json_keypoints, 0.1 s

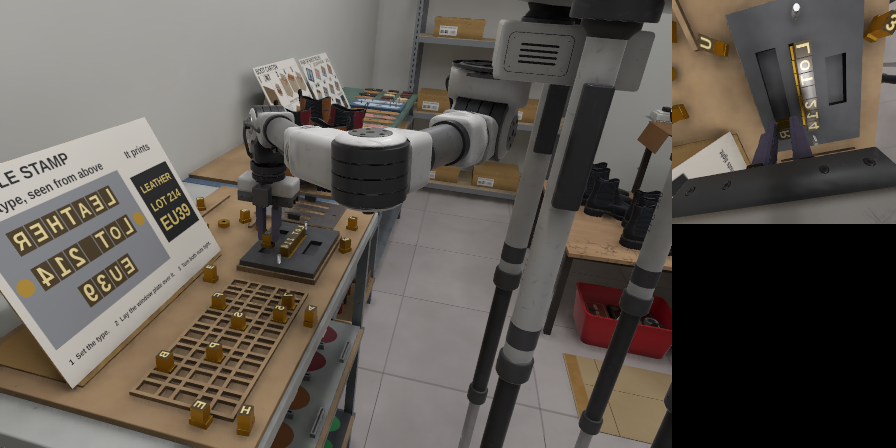R 612 71 68, 0 0 -100, -100 -2 0, 17. Base. Camera 268 891 502, 22 -88 -42, -96 -27 6
{"arm": {"points": [612.1, 71.1, 188.2, 630.2, 71.1, 68.1, 593.0, 70.5, 68.3]}, "base": [0.0, 0.0, 0.000]}

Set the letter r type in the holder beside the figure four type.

{"arm": {"points": [613.3, 73.0, 185.4, 623.0, 73.2, 65.4, 603.0, 72.9, 65.5]}}
